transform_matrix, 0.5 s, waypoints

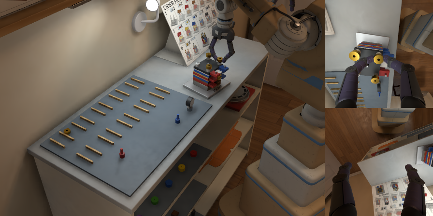R 387 -134 267, 0 0 -100, 0 100 0, 126, tips 0 -74 146, 0 74 147. L 396 171 132, 0 0 -100, -91 -41 0, 18, tips 0 17 146, 0 -17 147. Base. Camera -542 1057 871, 66 -42 -62, -54 -84 0
right matrix: -1.000 0.000 -0.003 0.387 0.000 1.000 -0.002 -0.134 0.003 -0.002 -1.000 0.267; gripper: 0.126; thumb: 0.000 -0.074 0.146; index: 0.000 0.074 0.147
left matrix: 0.409 -0.912 0.004 0.396 -0.912 -0.409 0.000 0.171 0.001 -0.004 -1.000 0.132; gripper: 0.018; thumb: 0.000 0.017 0.146; index: 0.000 -0.017 0.147
base: 0.000 0.000 0.000

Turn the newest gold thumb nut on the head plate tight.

right matrix: -1.000 0.000 -0.002 0.387 0.000 1.000 -0.002 -0.134 0.002 -0.002 -1.000 0.267
left matrix: 0.607 -0.795 0.001 0.395 -0.795 -0.607 0.002 0.171 -0.001 -0.002 -1.000 0.133; gripper: 0.031; thumb: 0.000 0.024 0.145; index: 0.000 -0.024 0.146
